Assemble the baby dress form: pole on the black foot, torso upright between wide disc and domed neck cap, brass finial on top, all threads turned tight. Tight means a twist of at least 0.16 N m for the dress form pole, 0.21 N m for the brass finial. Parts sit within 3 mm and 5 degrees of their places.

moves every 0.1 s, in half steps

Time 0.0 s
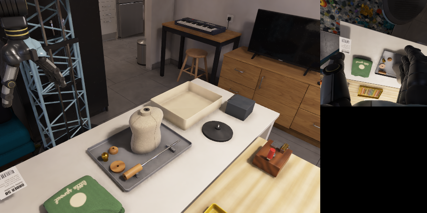C534 R397601422499600501554500584152t500408676i530590678m500590678r470590678e379425458

R496502499
hold
Re508492513
hold
R492500497e506494522
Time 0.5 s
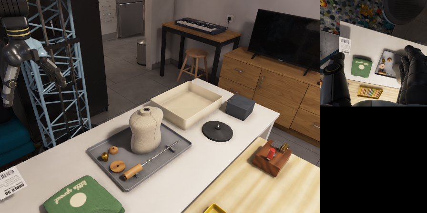C534 R397601422499600501554500584152t500408676i530590678m500590678r470590678e377425459

Re510494527
Re512498531
Re515496533
Re518498537
Re521500540
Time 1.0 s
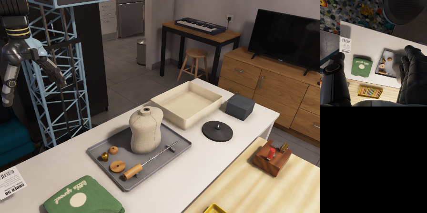C534 R398600422499600500554500584152t500408676i530590678m500590678r470590678e372428463

Re524500542
Re528500543
Re531500542
Re536500543
R494504498e538500542
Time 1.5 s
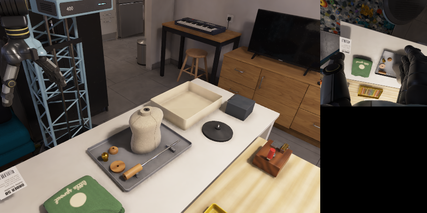C534 R397600422499600500554500584152t500408676i530590678m500590678r470590678e368432470

Re541498542
Re542496538
Re544494534
R500504497e545492530
Re544492524
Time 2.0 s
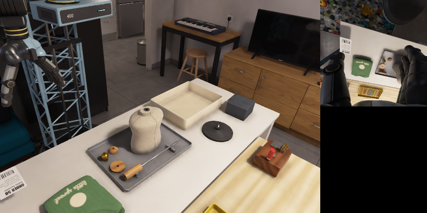C534 R397601422499600500554500584152t500408676i530590678m500590678r470590678e367435476

hold
hold
hold
hold
R510508497500502500500t500501500i500499500m500499500r500499500
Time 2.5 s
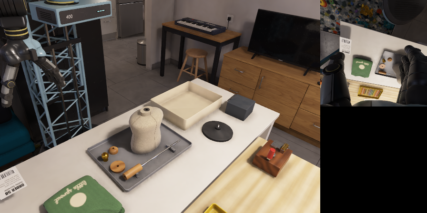C534 R397601422499600501554500584152t500408676i530590678m500590678r470590678e367436476

R521514495500504500500t500505500i500495500m500495500r500495500
R533522492500510500500t500508500i500492500m500492500r500492500
R541526490500514500500t500510500i500490500m500490500r500490500
R551532490500520500500t500510499i500490499m500490499r500490499
R560536489500526500500t500509499i500490499m500490499r500490499
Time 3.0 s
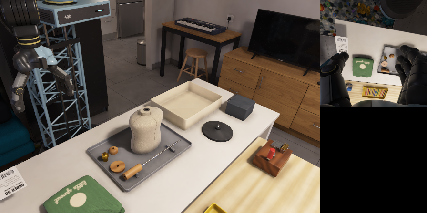C534 R407607419500600501565500576133t500420676i530576678m500576678r470576678e376439472

R564536487500530500500t500507500i500490500m500490500r500490500
R563536488500532500500t500506500i500490500m500490500r500490500
R561536487498534499500t500506500i500489500m500489500r500489500
R561538487498538499500t500507500i500488500m500488500r500488500
R558536485500540500500t500508499i500488500m500488500r500488500
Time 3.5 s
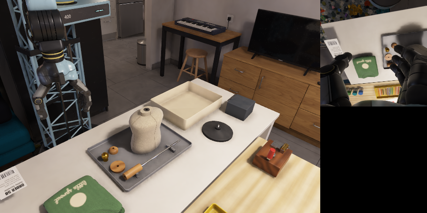C534 R424616417500600501585500552107t500430676i530560678m500560678r470560678e392447466

R555536485500540500500t500509499i500488500m500488500r500488500
R549534483498540499500t500509500i500489500m500489500r500489500
R546534484500540497500t500509500i500489500m500489500r500489500
R543534482500540497500t500510500i500489500m500489500r500489500
R540534479501540498500t500511500i500495500m500495500r500495500
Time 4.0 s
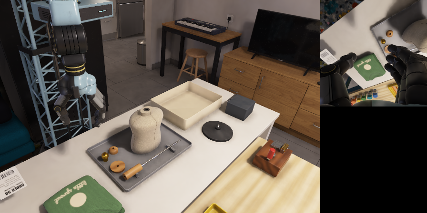C534 R438624413500600500598500518078t500442676i530543678m500543678r470543678e405455462

R548534485501540498500t500511500i500495500m500495500r500495500
R557534489498540499500t500511500i500496500m500496500r500496500
R560534489498540499500t500511500
R560534489500540500500t500503500
R554536487500540500500t500511498i500493499m500493499r500493499
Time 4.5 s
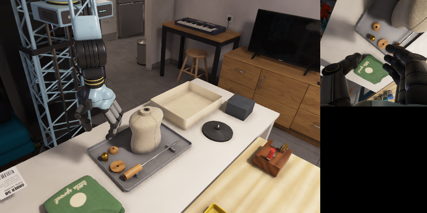C534 R452632411500600501599500484061t500455676i530539678m500539678r470539678e419464461

R552536483498540499500t500502500i500499500m500499500r500499500e610538535
R552536483498540499500t500502500
R561536487500538500500t500500501
R561536487500536500500
R557538486500534500500i500501500m500501500r500501500
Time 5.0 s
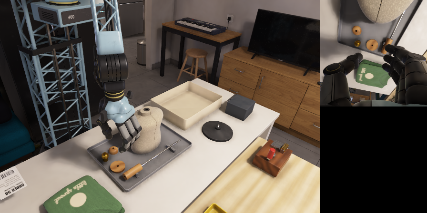C534 R469641407500600501586501448056t500458676i530538678m500538678r470538678e436476463

R555538485498532499500t500501500
R559536486498528499500
R555536488498524499500
R547536489500520500500
R536534491500514497500
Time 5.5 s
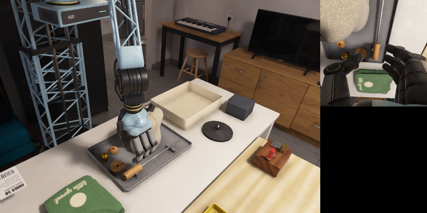C534 R483650404499600501571501430056t500459676i530538678m500538678r470538678e448488465

R523532495
R510526497498502499500
R502518497
R497510498
hold
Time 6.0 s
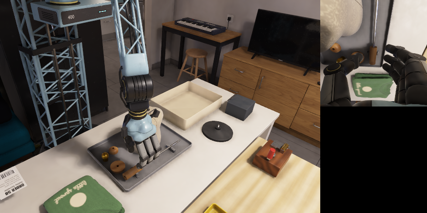C534 R486655403500600500570500429056t500459676i530538678m500538678r470538678e450494465

hold
hold
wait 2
R496504499
R494504498
R494504498
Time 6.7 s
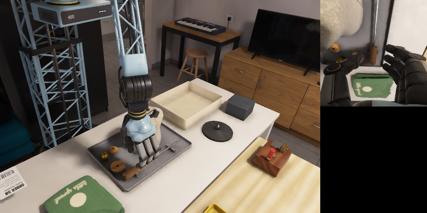C534 R485655403500600500570500429056t500459676i530538678m500538678r470538678e450494464

hold
hold
R496514499t500502500i500499500m500499500r500499500
R494528498502502501500t500505500i500495500m500495500r500495500
R495540496t500505500
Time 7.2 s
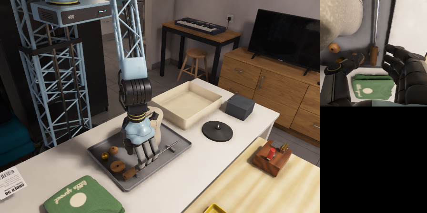C534 R485658403500600500570500428053t500460676i530537678m500537678r470537678e450496464

R496546495500502500500t500505500i500495500m500495500r500495500
R494550498t500505500i500495500m500495500r500495500
R494548498500502497500t500506500i500495500m500495500r500495500
R497542498t500504499i500499500m500499500r500499500
R497534498t500511497i500495499m500495499r500495499
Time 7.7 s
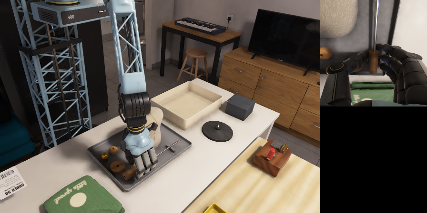C534 R484670402500600500569500427039t500468676i530530678m500530678r470530678e450506461

R497524500500500500500t500502500i500499500m500499500r500499500
R498514499t500507498i500496499m500496499r500496499
R497508500t500497501i500500501m500500501r500500501
hold
Rt500496502
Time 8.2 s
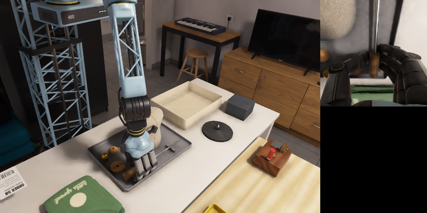C534 R484672403500600500569500427035t500470676i530528678m500528678r470528678e451509460

Rt500498501
Rt500501501i500498500m500498500r500498500
R498502499498500503500t500503499i500498499m500498499r500498499
R498500499494500508500t500506498i500496499m500496499r500496499
R499500502490500510500t500501500i500499500m500499500r500499500
R499500502488500513500
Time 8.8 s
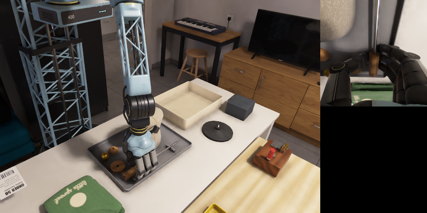C534 R485672403496600496569500427030t500473675i530525678m500526678r470525678e455509464

R497500500488500513500
R499500502489500512500
R497500500491500509500
Ri500501500
R496502499498500503500
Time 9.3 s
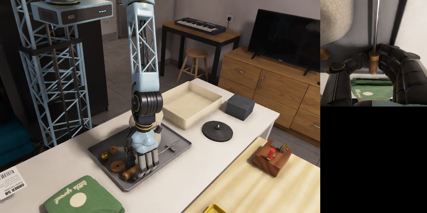C534 R484672403487598488569500427032t500471676i530526678m500527678r470526678e464510472

hold
hold
hold
Rt500502500i500499500r500498500
Rt500505500i500495500r500495500
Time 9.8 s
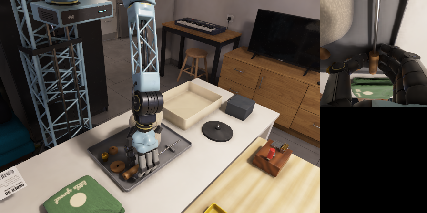C534 R485672403487598488569500427032t500472676i530526678m500527678r470525678e465510473

Rt500505500r500495500
Rt500501500r500495500
Ri500495501r500500499
Ri500495500r500500499
Ri500495500
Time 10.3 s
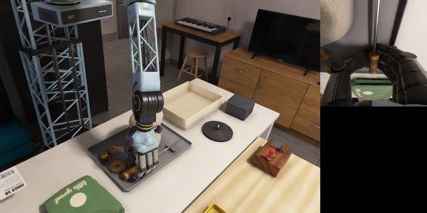C534 R485671403487598488569500427031t500473676i530519678m500527678r470524678e465510473

Ri500494500
Ri500495500
Ri500495500
Ri500495500
Ri500495500
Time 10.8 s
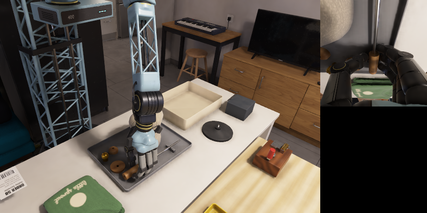C534 R485671403487598488569500427031t500473676i530512678m500527678r470524678e465510473

Ri500495500
Rt500505498i500498499m500497499r500498499
Rt500513496i500495498m500493498r500495499
R496504499t500519493i500492496m500490497r500491498
R497502498t500519493i500490496m500490497r500491497
R497492498i500489496r500489497
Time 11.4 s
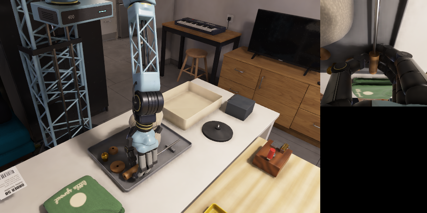C534 R485672403487598488569500427023t500477675i530510678m500523677r470522678e465510473

R498478496
R503458490
R515446486501500498500
R541444490506496495500t500515495i500492496m500493499r500490497
R569450503513492489500t500517493i500491495m500492498r500489496
